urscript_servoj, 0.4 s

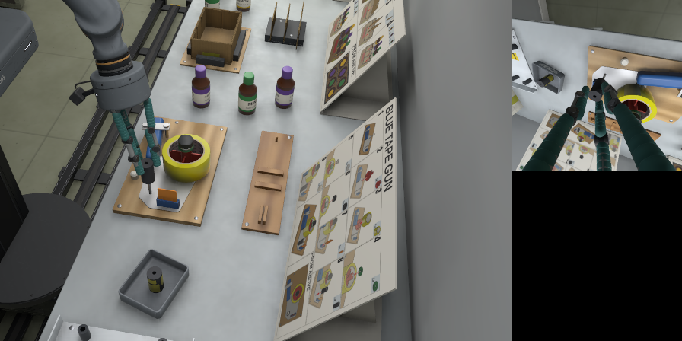R joints 47 -50 17 126 -44 32 -25, 529 -175 111, 26 -26 -93, -72 59 -36, 30. Torso joints 746. Camera 816 -859 899, -6 67 -74, 99 15 6
servoj([0.8205, -0.8761, 0.2893, 2.1933, -0.7625, 0.5614, -0.4404])
rq_move(195)
set_torso([0.746])

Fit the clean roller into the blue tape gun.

servoj([0.8334, -0.8932, 0.3469, 2.2166, -0.8471, 0.4892, -0.3024])
rq_move(255)
